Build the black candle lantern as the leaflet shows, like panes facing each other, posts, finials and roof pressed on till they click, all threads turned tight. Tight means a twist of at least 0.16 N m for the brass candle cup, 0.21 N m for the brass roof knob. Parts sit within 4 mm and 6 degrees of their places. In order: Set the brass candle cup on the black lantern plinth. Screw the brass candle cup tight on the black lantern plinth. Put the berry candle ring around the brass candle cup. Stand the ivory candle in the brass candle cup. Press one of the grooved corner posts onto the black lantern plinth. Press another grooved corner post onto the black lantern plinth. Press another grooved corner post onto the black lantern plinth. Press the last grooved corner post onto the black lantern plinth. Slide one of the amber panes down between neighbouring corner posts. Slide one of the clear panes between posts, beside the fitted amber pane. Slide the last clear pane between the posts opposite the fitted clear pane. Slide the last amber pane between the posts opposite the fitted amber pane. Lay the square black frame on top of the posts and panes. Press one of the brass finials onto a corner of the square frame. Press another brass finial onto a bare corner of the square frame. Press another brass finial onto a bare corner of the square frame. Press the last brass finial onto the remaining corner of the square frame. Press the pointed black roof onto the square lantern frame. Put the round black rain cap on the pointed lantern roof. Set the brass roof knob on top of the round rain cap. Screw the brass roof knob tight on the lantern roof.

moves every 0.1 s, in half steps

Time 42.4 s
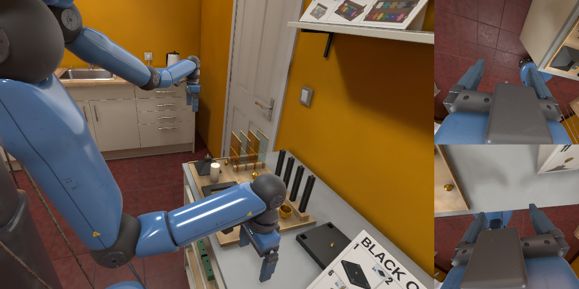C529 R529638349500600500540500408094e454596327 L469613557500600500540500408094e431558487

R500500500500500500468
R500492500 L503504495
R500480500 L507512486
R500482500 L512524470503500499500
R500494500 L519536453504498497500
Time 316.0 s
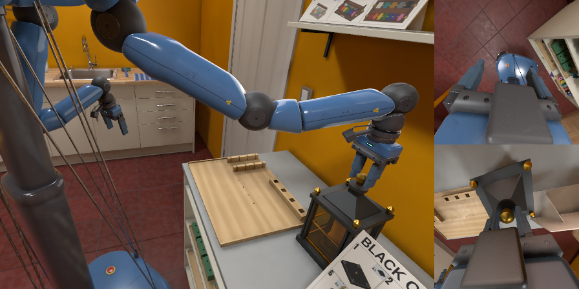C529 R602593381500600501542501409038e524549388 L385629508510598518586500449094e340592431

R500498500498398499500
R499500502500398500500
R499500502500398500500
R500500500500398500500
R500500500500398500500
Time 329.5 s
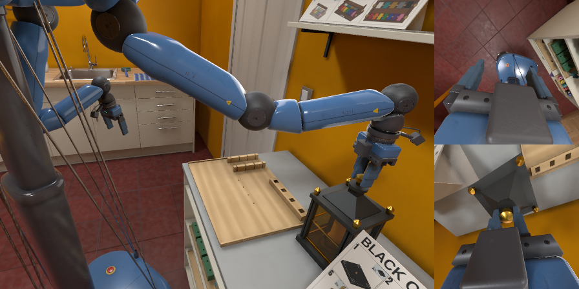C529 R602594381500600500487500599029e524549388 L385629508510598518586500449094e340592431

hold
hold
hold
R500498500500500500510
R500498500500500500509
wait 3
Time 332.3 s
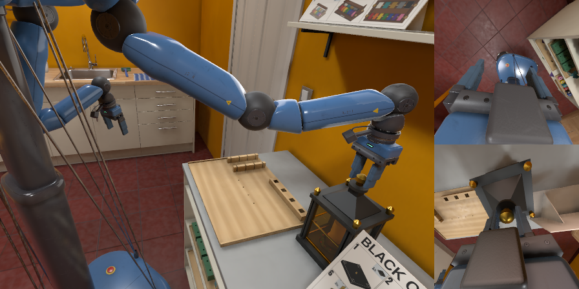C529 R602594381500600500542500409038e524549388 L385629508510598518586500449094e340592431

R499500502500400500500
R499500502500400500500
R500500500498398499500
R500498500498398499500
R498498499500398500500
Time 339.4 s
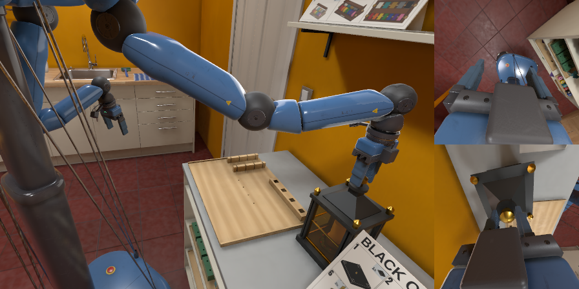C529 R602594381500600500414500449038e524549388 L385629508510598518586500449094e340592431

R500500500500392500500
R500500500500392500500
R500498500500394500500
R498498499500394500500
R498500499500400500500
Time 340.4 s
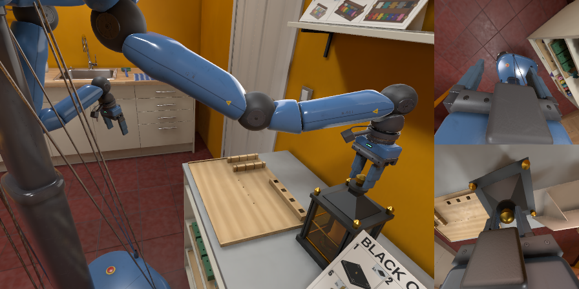C529 R602594381500600500527500404038e524549388 L385629508510598518586500449094e340592431

hold
hold
hold
hold
R499498502500508500500
R499498502500544500500
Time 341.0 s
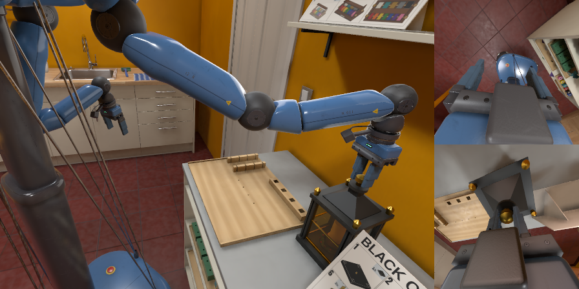C529 R602594381500600500526500403029e524549388 L385629508510598518586500449094e340592431

R499498502500582500500
R499498502500598500500
R499498502500602500500
R499498502500604500500
R499498502500604500500
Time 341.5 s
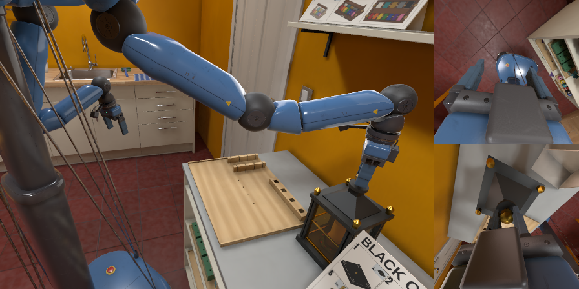C529 R602594381500600500440500420029e523550388 L385629508510598518586500449094e340592431

R499498502500602500500
R499498502500602500500
R500498503500604500500
R500498503502602501500
R500498503502602501500
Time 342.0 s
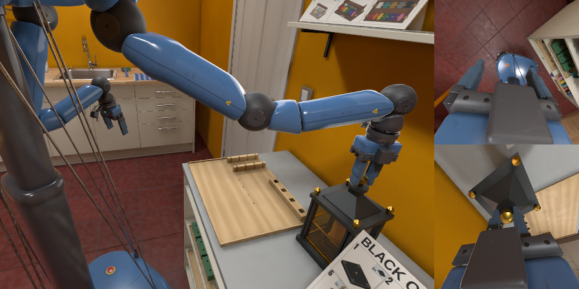C529 R602594381500600500400500505029e523549388 L385629508510598518586500449094e340592431

R500498503500596500500
R502498501500562500500
hold
hold
hold
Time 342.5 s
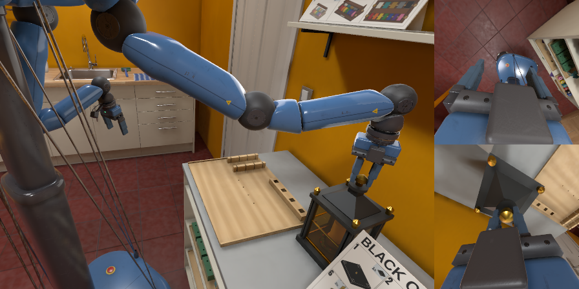C529 R602594381500600500413500549029e524549388 L385629508510598518586500449094e340592431

R501498498500504500511
hold
hold
hold
hold
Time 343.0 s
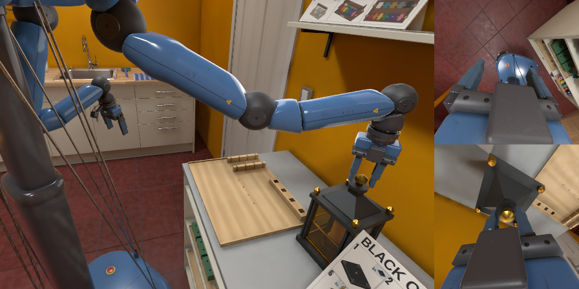C529 R602594381500600500413500550040e524549388 L385629508510598518586500449094e340592431

R500500500
hold
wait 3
R497500500
hold
hold
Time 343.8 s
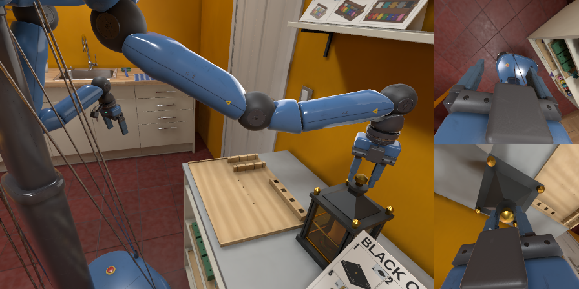C529 R602594381500600500413500550040e524549388 L385629508510598518586500449094e340592431

hold
R500486500
R500470500500500497500
R502456504499500494500
R503448510500500490500
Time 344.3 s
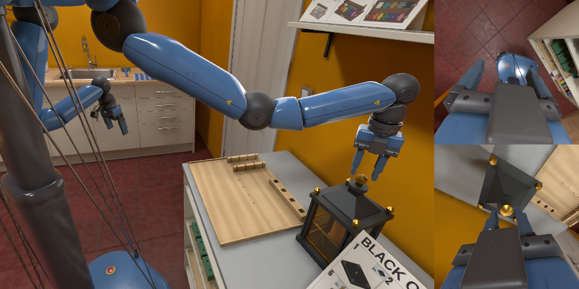C529 R602587382503600500413502550040e524549388 L385629508510598518586500449094e340592431

R504440515498500479500
R500438520497500470500
R491442518498498466500
R482450511499498464500
R465464504498500466500
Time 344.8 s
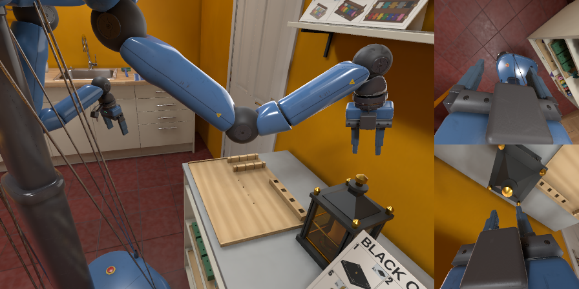C529 R600571386533595498418529549040e517560391 L385629508510598518586500449094e340592431

R447476498498500466500
R426500495496500472500
R412522492497500480500
R413532493497500488500
R426532495498502493500
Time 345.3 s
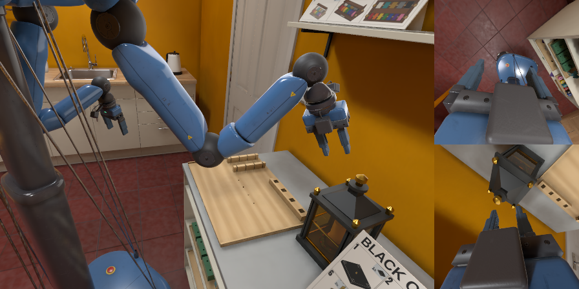C529 R581573384551586496426547548040e496581391 L385629508510598518586500449094e340592431

R451528496500502497500
R472524497501500498500
R488516499
hold
R500502500499500502500
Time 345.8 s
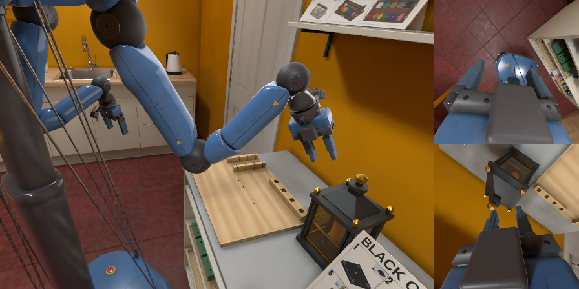C529 R573578384553585496427548549040e488586391 L385629508510598518586500449094e340592431

hold
hold
hold
hold
hold
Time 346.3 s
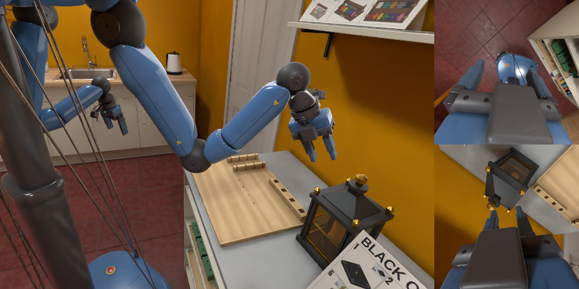C529 R573578384553585495427548548040e488586392 L385629508510598518586500449094e340592431

hold
hold
hold
hold
hold
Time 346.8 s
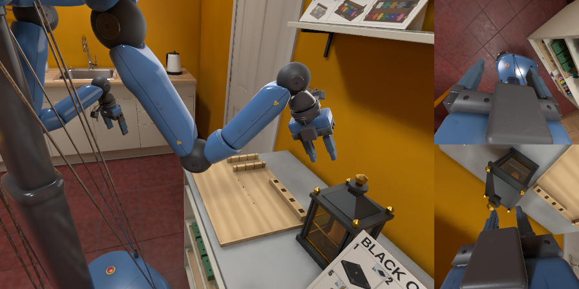C529 R573578384553585495427548548040e488586392 L385629508510598518586500449094e340592431

done
